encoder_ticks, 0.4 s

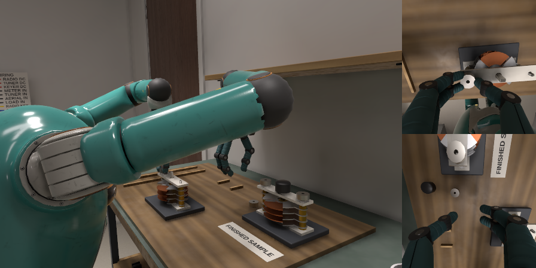R joints 125 56 -75 97 106 -95 -114, 502 -87 128, 0 1 -100, -100 -7 0, 40, tips 0 -29 145, 12 28 147, -12 27 146. L joints 128 61 -72 128 -68 90 -1, 351 80 118, 1 1 -100, -13 -99 -1, 16, tips 0 17 145, 12 -17 147, -12 -16 146. Torso joints 381. Base. Camera 40 -736 346, 47 87 -15, 87 -48 -4
3471,2682,1199,3149,3254,964,750,40,0,-29,145,12,28,147,-12,27,146,3504,2738,1232,3505,1276,3072,2037,16,0,17,145,12,-17,147,-12,-16,146,381,0,0,2048

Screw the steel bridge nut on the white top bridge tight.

3470,2681,1199,3148,3254,965,749,40,0,-29,145,12,27,147,-12,27,146,3439,2724,1312,3510,1253,3123,1426,2,0,-2,136,12,0,140,-12,-2,140,382,0,0,2048
